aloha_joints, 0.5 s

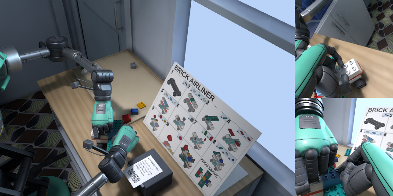R joints 57 31 -45 87 107 -47 -21, 559 31 915, -17 71 -68, 63 61 48, 0, tips 21 44 80, 17 48 125, 6 44 75, -10 40 66, -22 39 60. L joints 88 42 -75 99 106 -68 -43, 483 42 900, 1 -1 -100, 8 100 -1, 8, tips 18 -31 105, 19 -63 106, 7 -45 63, -10 -43 56, -22 -42 51. Torso joints 187. Base. Camera 622 -629 1717, 4 72 -69, 100 -6 0
[1.542, 0.738, -1.311, 1.727, 1.853, -1.195, -0.749, 0.09, 0.018, -0.031, 0.105, 0.019, -0.063, 0.106, 0.007, -0.045, 0.063, -0.010, -0.043, 0.056, -0.022, -0.042, 0.051, 0.997, 0.539, -0.792, 1.524, 1.863, -0.820, -0.363, 0.00, 0.021, 0.044, 0.080, 0.017, 0.048, 0.125, 0.006, 0.044, 0.075, -0.010, 0.040, 0.066, -0.022, 0.039, 0.060, 0.187, 0.000, 0.000, 0.000]

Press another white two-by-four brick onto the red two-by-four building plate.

[1.548, 0.732, -1.308, 1.727, 1.852, -1.212, -0.735, 0.00, 0.019, -0.040, 0.103, 0.020, -0.053, 0.103, 0.007, -0.045, 0.063, -0.011, -0.044, 0.055, -0.021, -0.042, 0.051, 1.017, 0.545, -0.793, 1.541, 1.850, -0.826, -0.326, 0.00, 0.021, 0.044, 0.080, 0.017, 0.047, 0.125, 0.006, 0.044, 0.075, -0.010, 0.040, 0.066, -0.022, 0.039, 0.060, 0.187, 0.000, 0.000, 0.000]
